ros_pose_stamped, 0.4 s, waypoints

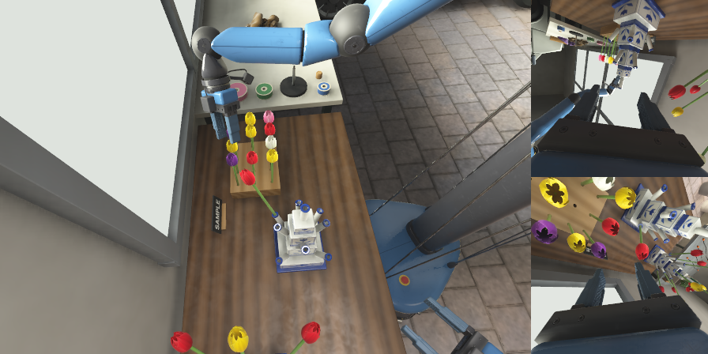R 649 -345 1053, 10 52 -85, -47 78 42, 54. L 406 204 994, 35 -92 -15, 93 36 -4, 67. Base. Camera 665 121 1618, -11 -48 -87, -94 33 -7
right_pose: {position: {x: 0.6487, y: -0.3451, z: 1.0532}, orientation: {x: -0.218, y: 0.937, z: 0.249, w: 0.114}}
right_gripper: {position: 0.0536}
left_pose: {position: {x: 0.4064, y: 0.2038, z: 0.9939}, orientation: {x: 0.418, y: 0.632, z: -0.380, w: 0.529}}
left_gripper: {position: 0.0675}
base: {forward: 0.0000, left: 0.0000, turn_left: 0.000}

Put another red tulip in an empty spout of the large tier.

right_pose: {position: {x: 0.6302, y: -0.4368, z: 1.0223}, orientation: {x: -0.214, y: 0.963, z: 0.110, w: 0.124}}
right_gripper: {position: 0.0497}
left_pose: {position: {x: 0.4062, y: 0.2036, z: 0.9942}, orientation: {x: 0.419, y: 0.632, z: -0.380, w: 0.529}}
base: {forward: 0.0001, left: 0.0001, turn_left: 0.000}
